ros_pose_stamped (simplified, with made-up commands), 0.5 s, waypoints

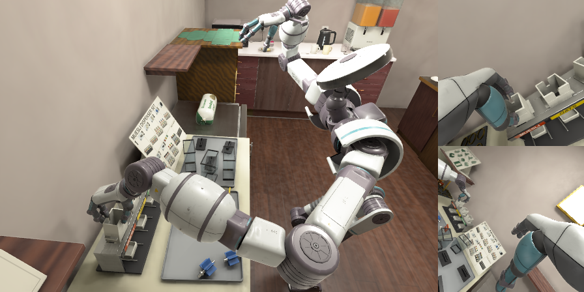R 463 -306 567, 48 -1 -88, 78 46 42, 119, tips 21 -14 152, 30 130 154, 6 130 155. L 907 450 208, 12 6 -99, -99 -2 -12, 39, tips 21 -28 153, 33 -86 155, 9 -87 154. Base. Camera 535 927 867, 6 -80 -59, -100 -8 1
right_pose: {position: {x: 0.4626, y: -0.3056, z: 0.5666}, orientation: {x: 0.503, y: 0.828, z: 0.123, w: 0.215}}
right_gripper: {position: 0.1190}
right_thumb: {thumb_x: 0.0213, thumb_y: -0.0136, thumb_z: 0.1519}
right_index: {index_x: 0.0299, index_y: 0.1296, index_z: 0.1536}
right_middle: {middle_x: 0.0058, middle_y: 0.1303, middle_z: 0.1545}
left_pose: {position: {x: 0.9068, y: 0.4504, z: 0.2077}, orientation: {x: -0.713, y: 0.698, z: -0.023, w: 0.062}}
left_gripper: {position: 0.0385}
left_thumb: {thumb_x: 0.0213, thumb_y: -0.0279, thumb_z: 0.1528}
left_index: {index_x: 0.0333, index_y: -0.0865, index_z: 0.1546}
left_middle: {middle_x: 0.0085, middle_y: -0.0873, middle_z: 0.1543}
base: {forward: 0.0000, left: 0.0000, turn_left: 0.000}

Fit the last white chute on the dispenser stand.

right_pose: {position: {x: 0.4624, y: -0.3059, z: 0.5665}, orientation: {x: 0.503, y: 0.828, z: 0.123, w: 0.215}}
right_index: {index_x: 0.0300, index_y: 0.1295, index_z: 0.1536}
right_middle: {middle_x: 0.0057, middle_y: 0.1302, middle_z: 0.1545}
left_pose: {position: {x: 0.9116, y: 0.4534, z: 0.2025}, orientation: {x: -0.717, y: 0.696, z: -0.016, w: 0.013}}
left_gripper: {position: 0.0235}
left_thumb: {thumb_x: 0.0252, thumb_y: -0.0650, thumb_z: 0.1408}
left_index: {index_x: 0.0311, index_y: -0.0672, index_z: 0.1495}
left_middle: {middle_x: 0.0078, middle_y: -0.0674, middle_z: 0.1473}
base: {forward: -0.0002, left: -0.0001, turn_left: 0.000}
